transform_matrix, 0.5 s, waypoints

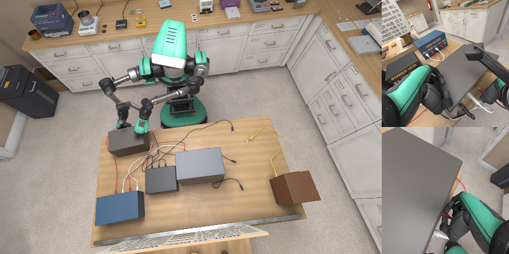R 541 -364 31, 22 31 -93, 10 -95 -29, 1, tips 18 35 106, 19 56 108, 6 46 62, -11 43 56, -22 42 51. L 603 -260 134, -10 -33 -94, -96 27 0, 8, tips 19 -31 104, 18 -63 105, 6 -43 67, -10 -40 59, -21 -40 54. Base. Camera 1074 80 1110, -43 0 -90, 10 99 -5
right matrix: 0.971 0.101 0.218 0.541 0.030 -0.951 0.309 -0.364 0.239 -0.294 -0.926 0.031; gripper: 0.001; thumb: 0.018 0.035 0.106; index: 0.019 0.056 0.108; middle: 0.006 0.046 0.062; ring: -0.011 0.043 0.056; little: -0.022 0.042 0.051
left matrix: -0.249 -0.964 -0.097 0.603 -0.904 0.267 -0.335 -0.260 0.349 0.004 -0.937 0.134; gripper: 0.008; thumb: 0.019 -0.031 0.104; index: 0.018 -0.063 0.105; middle: 0.006 -0.043 0.067; ring: -0.010 -0.040 0.059; little: -0.021 -0.040 0.054
base: 0.000 0.000 0.000

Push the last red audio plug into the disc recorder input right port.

right matrix: 0.971 0.058 0.233 0.556 -0.017 -0.952 0.305 -0.361 0.240 -0.300 -0.923 0.030; gripper: 0.000; thumb: 0.020 0.058 0.091; index: 0.024 0.033 0.089; ring: -0.011 0.044 0.056
left matrix: -0.247 -0.964 -0.103 0.605 -0.906 0.267 -0.330 -0.261 0.345 0.012 -0.939 0.121; gripper: 0.013; thumb: 0.018 -0.027 0.106; index: 0.017 -0.067 0.107; middle: 0.006 -0.044 0.071; ring: -0.010 -0.041 0.062; little: -0.021 -0.040 0.056
base: 0.000 0.000 -0.001
